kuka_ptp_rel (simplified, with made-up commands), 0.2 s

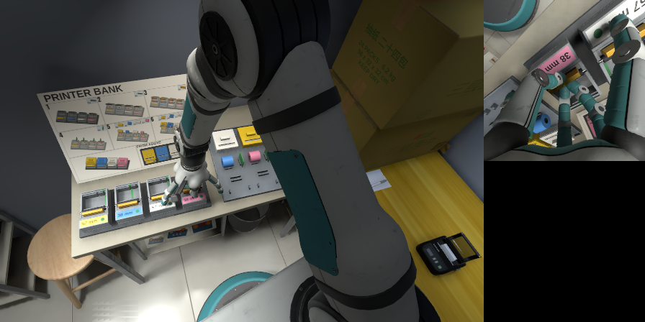R joints -6 45 114 11 19 8, 521 64 65, 2 6 -100, 98 -21 1, 3, tips 0 -10 146, 89 -29 145, 6 7 146, -5 7 146, -89 -29 145. Torso joints 842. Base. Camera 148 174 815, 44 -34 -83, -49 -87 10

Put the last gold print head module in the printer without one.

PTP_REL {A1 -0.08, A2 0.33, A3 0.07, A4 0.14, A5 -0.69, A6 -0.09}
GRIP(22.2)
SET_ring({ring_x 0.3, ring_y 1.7, ring_z 1.5})
